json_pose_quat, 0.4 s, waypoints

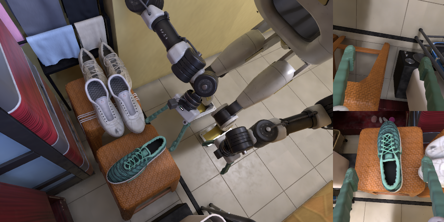R 498 73 310, 66 12 -75, 17 -98 -1, 124. L 305 240 158, 0 0 -100, 0 100 0, 124. Camera 692 257 1064, -31 -30 -90, -85 51 12
{"right": {"position": [0.498, 0.073, 0.310], "rotation": [0.034, -0.931, -0.081, -0.355], "gripper": 0.124}, "left": {"position": [0.305, 0.240, 0.158], "rotation": [0.001, 0.000, -1.000, 0.000], "gripper": 0.124}}

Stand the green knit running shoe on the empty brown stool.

{"right": {"position": [0.498, 0.073, 0.313], "rotation": [0.032, -0.931, -0.080, -0.354]}, "left": {"position": [0.304, 0.241, 0.158], "rotation": [0.000, 0.000, -1.000, 0.000]}}
